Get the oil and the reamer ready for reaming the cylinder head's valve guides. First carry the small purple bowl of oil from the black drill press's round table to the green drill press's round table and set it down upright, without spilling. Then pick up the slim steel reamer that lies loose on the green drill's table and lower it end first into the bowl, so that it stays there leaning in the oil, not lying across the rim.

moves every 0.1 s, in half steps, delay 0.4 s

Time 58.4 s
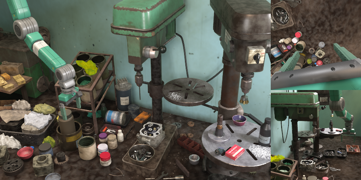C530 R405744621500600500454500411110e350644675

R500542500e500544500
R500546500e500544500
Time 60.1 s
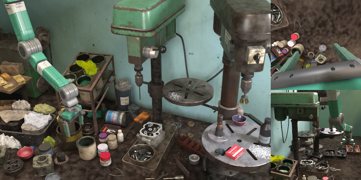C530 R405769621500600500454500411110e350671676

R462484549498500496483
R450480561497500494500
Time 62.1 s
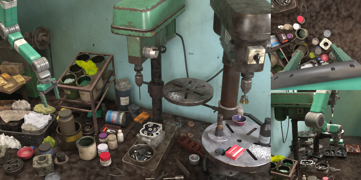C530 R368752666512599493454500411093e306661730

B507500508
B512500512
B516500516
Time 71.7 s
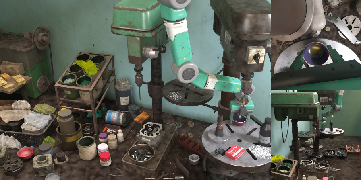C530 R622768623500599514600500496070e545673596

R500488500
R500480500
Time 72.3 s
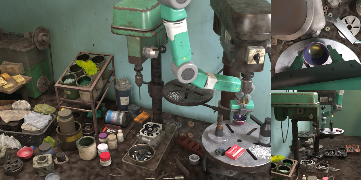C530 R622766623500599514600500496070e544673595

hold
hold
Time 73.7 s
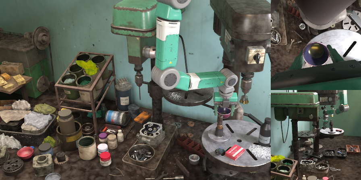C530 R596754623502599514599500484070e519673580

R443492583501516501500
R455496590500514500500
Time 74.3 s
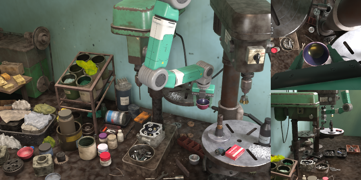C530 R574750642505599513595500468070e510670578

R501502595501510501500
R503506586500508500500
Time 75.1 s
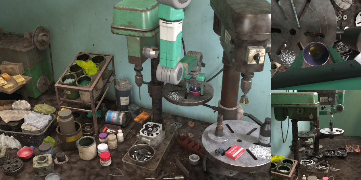C530 R572752677507599512589499455070e530674595

R500512500
R500508500
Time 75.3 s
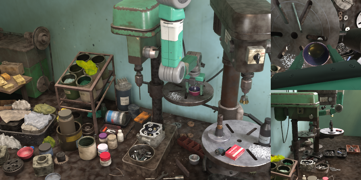C530 R572754679507599512589499454070e531674596

hold
hold
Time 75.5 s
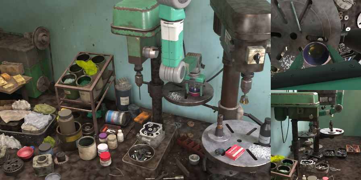C530 R572755679507599512589499454070e532674596

hold
hold
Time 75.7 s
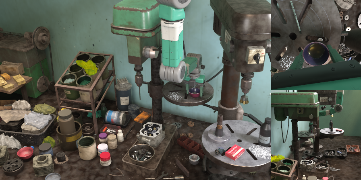C530 R572756679507599513589500454070e532674596

hold
R499506499500500500516
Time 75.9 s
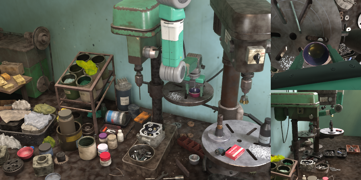C530 R572756679507599513589500454070e532674596

hold
hold
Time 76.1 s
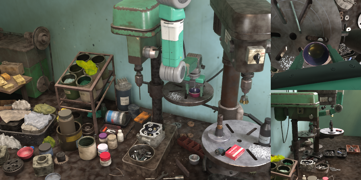C530 R572756679507599513589500454070e532674596

hold
hold
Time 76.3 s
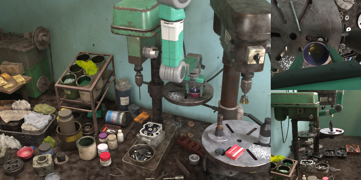C530 R572756679506599513589500454082e532674596

R500492500
R500480500
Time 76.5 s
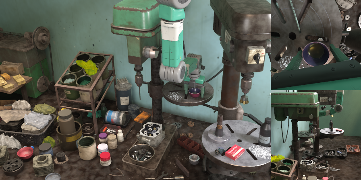C530 R572757679507599513589500454086e532674596

R500466500
R500458500
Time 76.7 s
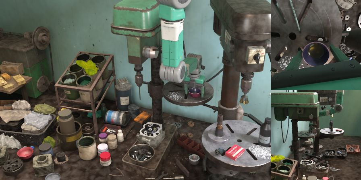C530 R572757679507599513589500454086e532674596

R500460511501500499500
R503470528504500498460
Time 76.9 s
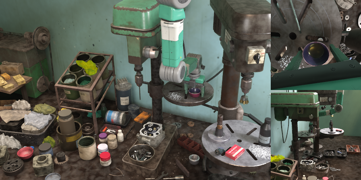C530 R572755679507599513589500454086e532674596

R504482548507500496460
R506494564511500494460
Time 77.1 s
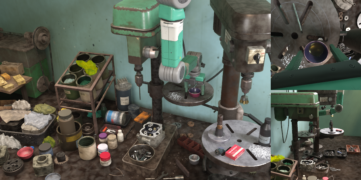C530 R572751679507599513589500454086e531674595

R503506569513500493473
R503510569514498494500
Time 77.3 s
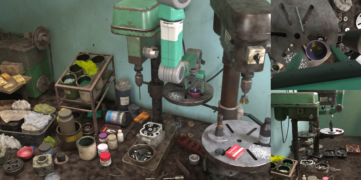C530 R572747681507599514589500454083e531674596

R503510558513498495500
R504508542510500496500
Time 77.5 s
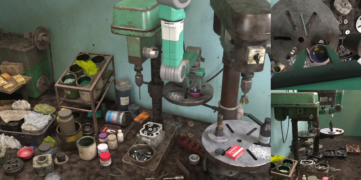C530 R572746687509598517589500454043e534674598

R502506524
hold
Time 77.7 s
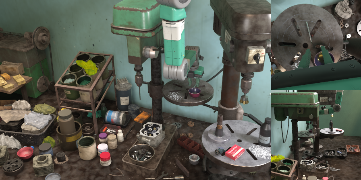C530 R573748694512597522589500454034e537673602

hold
hold
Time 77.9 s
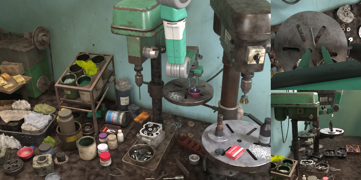C530 R573748699513596525589500454034e539673604

R500506500
R501512501500500500486
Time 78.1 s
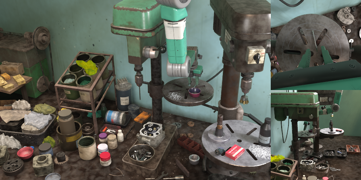C530 R573749700513596526589500454034e540673605

R501522501
R501528501
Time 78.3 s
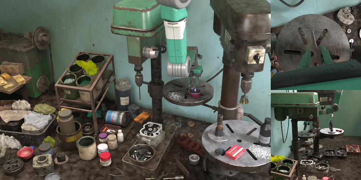C530 R573749700513596526589500454034e540673605

R500532500
R499530499
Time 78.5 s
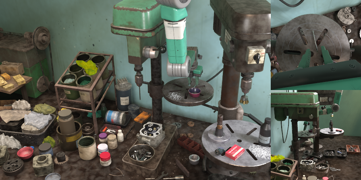C530 R573750700513596526589500454021e540673605

R499526499
R500516500
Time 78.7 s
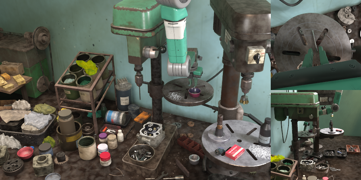C530 R573753700513596526589500454020e541673606

R501508501
R500504500500500500480
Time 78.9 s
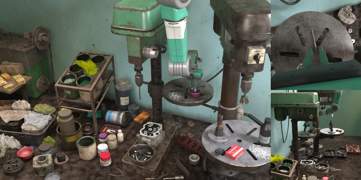C530 R573756700513596526589500454020e541672607

hold
hold
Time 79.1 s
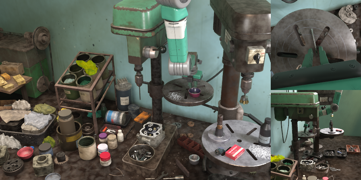C530 R573758700513596526589500454020e542672607

hold
hold
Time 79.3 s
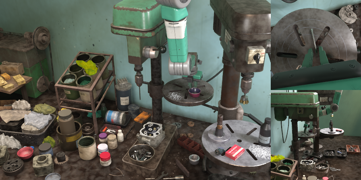C530 R573758700513596526589500454017e542672607

hold
R504498498
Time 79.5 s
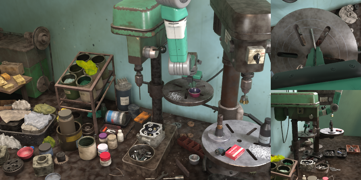C530 R573758700513596526589500454005e542672607

R504490498
R503476497
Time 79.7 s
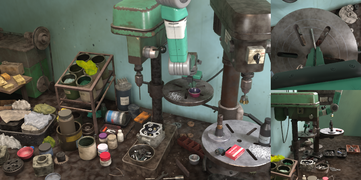C530 R573758700513596526589500454005e542672607

R498464496499500501500
R494454483493500504500
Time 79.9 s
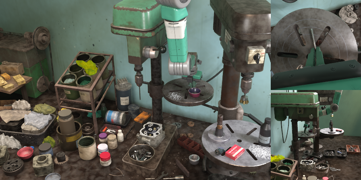C530 R573757700513596526589500454005e542672607

R494450469487500507500
R489452454479500510500
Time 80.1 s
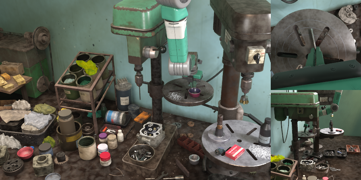C530 R573756700513596526589500454005e541673606

R486460440473500513500
R483468431468500516500
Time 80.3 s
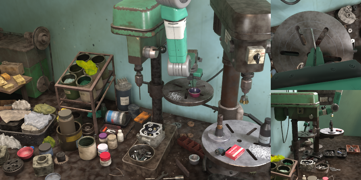C530 R573751699512596524589500454005e540673605

R483474425466500518500
R484478427464500518500
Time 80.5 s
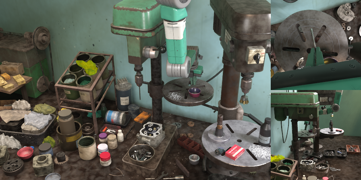C530 R572746695509598518589500454005e539673603

R486480428464500518500
R486482437468500516500
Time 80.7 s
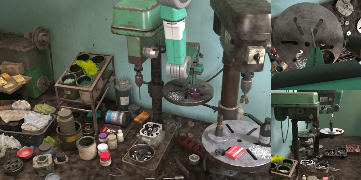C530 R570742686503600506589500454005e538673602

R489486445473500513500
R491490461479500510500
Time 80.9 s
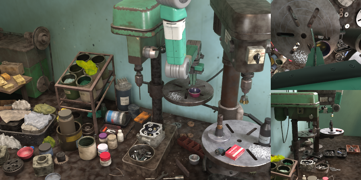C530 R569740680498600497589500454005e538673602

R495494476486500506500
R498496490
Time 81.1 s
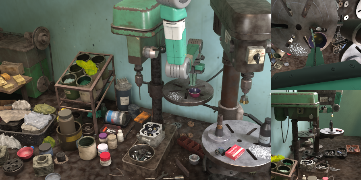C530 R567738674493599486589500454005e539673602

R498498496499500501500
hold
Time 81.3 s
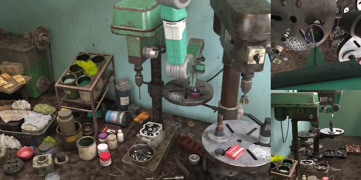C530 R566737669489597479589500454005e539673603

hold
hold
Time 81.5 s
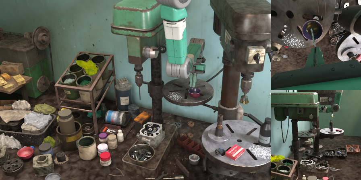C530 R566737668488596476589500454005e539673603

R501506501
R503510503
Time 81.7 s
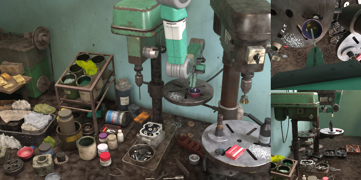C530 R566737668488596476589500454005e539673603

R503516506
R504522507
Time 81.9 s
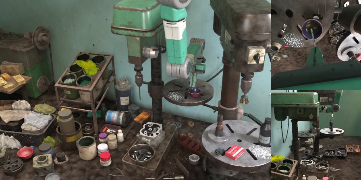C530 R566737668488596476589500454005e539673603

R504528507
R504530507
